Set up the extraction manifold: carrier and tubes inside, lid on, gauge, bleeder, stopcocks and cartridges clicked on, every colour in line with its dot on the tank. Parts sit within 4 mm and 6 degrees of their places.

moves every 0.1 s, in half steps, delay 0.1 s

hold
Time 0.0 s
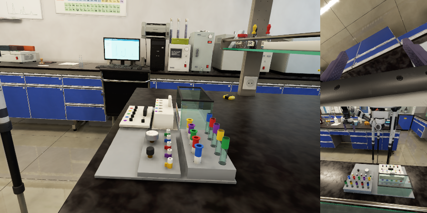C517 R401502325500600500532500595110e315466333

Re503510494
Re507526487
hold
hold
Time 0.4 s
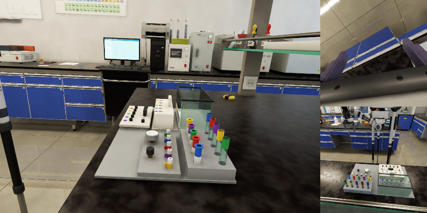C517 R401502325500600500532500595110e315469332

hold
hold
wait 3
B502501500
B510504500
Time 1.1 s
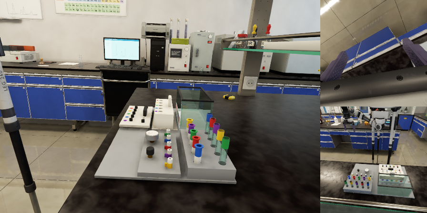C517 R401502325500600500532500595110e316470331

B523509500
B537515500
B548520501
B555524501
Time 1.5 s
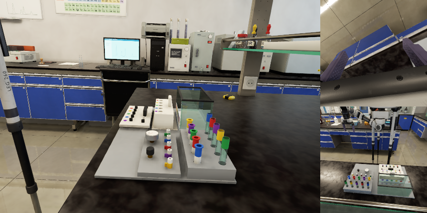C517 R412502326500600500532500595110e330470332

B559525501
B559525500
B555523500
B548520500
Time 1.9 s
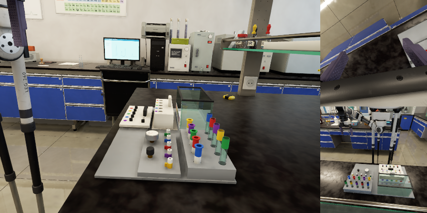C517 R438502328500600500532500595110e355470335

B537515500
B524510500
B510504500
hold
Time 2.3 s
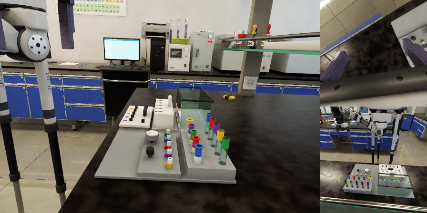C517 R454502329499600500532500595110e368470335

hold
hold
hold
hold
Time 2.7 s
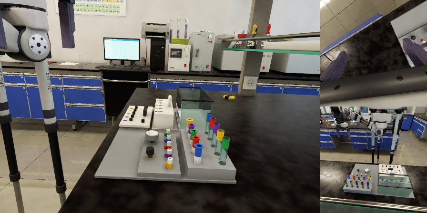C517 R452502329500600500532500595110e367470335

hold
R508504515500492500500
R517510535500484500460
R529516557500474500460
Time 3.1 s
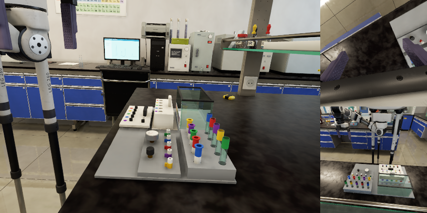C517 R454502331500600500529500596110e367470335

R534520569500468500460e534504490
R539522579500462500500e543504488
R539524582500460500460e549504488
R542522582501462499460e555506488
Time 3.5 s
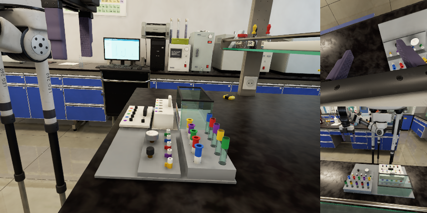C517 R462507347500600499502501600073e377471332

R540524580503462500460e559506489
R540524580501462501466e563506490
R540524580500462500500e569506493
R539524582500462500500e572506495
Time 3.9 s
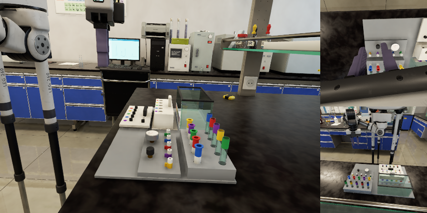C517 R471512364500600499476500597024e390472330

R539522582501462499500e572506498
R540524580501460499500e577506502
R542524579500462500500e581504506
R540524580500462500500e584504512
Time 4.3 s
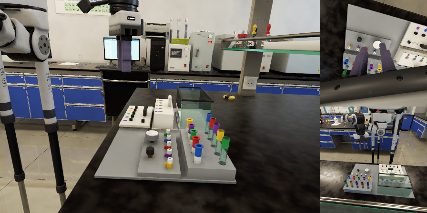C517 R479517380500600499450500587024e406473331

R540522580501462499500e583506516
R539524579501462499500e584510520
R540524580500462500500e586508525
R540524580500460500500e586508530
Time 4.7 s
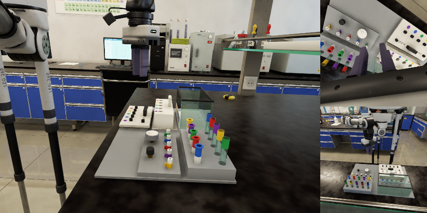C517 R486521394500600500431500573024e419474333

R540524580501460499500e585512534
R539524579501462499500e582516537
R540524580501462499500e581514545
R540526580500462500500e579512547
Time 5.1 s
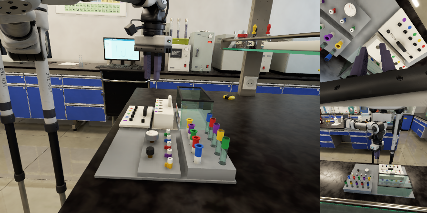C517 R496526412500600500412500548024e440477342

R540526580500462500500e577516552
R540526580500462500500e573518553
R539526579501462499500e568520556
R539526579501462499500e562514560
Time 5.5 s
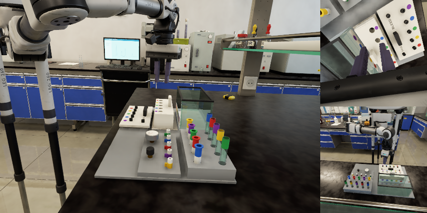C517 R504532428500600500403500523024e456480353

R537528575501464499500
R531526561501472499500
R522522544500484500500
R511512524
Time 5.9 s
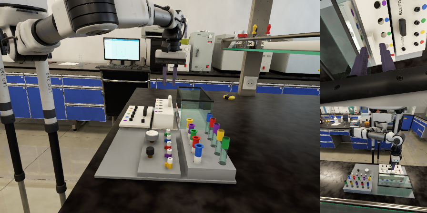C517 R511537441499600500400499504024e465484364

R505504510501498499500
hold
hold
hold
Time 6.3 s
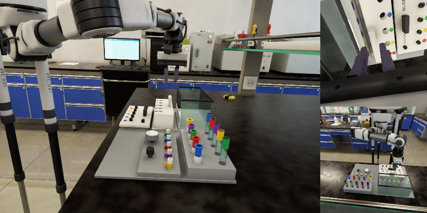C517 R511537442500600500400500503024e466484364

R501510496
R501524493
R501542493500498500500
R500554497e501520496
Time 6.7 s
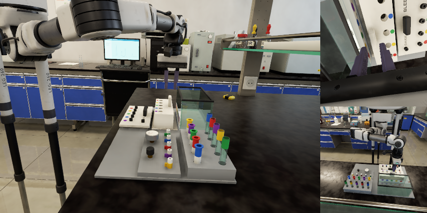C517 R512542441500600501400500502024e466487363

R499558499
R500556500
R500544500
R500532500
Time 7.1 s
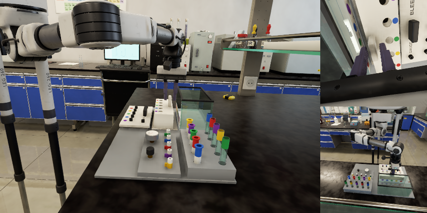C517 R512553441500600501400500502024e467492363

R500516500
hold
hold
R500500500500500500476
hold
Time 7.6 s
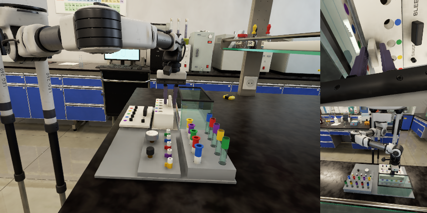C517 R512555441500600500400500502024e467493363

hold
hold
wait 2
R500496500
R500482500
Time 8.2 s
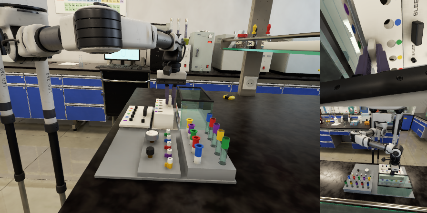C517 R512555441500600500400500502012e467493363

R500462500e497478500
R500432500e494462500
R500408500e495452506
R500394500e493448507
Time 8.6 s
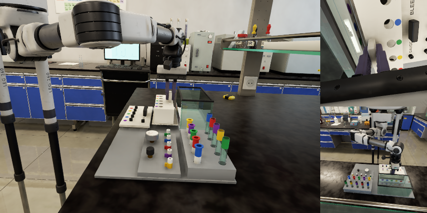C517 R512545441500600501400500502012e466486363

R500390500e492446509
R500390500e492446512
R504392501e494450516
R521406500e501460523
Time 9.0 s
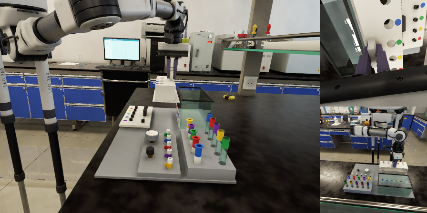C517 R512523441500600501400500502012e464476365

R545428501e510472531
R574470500e523494540
R592508500e529510545
R593538499e532526542
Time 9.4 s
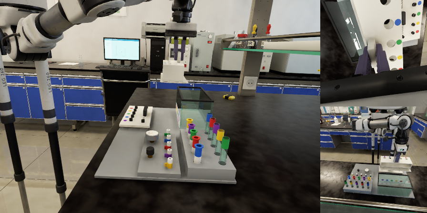C517 R522512441500600501400500502012e468473373

R584550501e529530537
R561550499e521530525
R538540500e513524515
R518522501e505510507
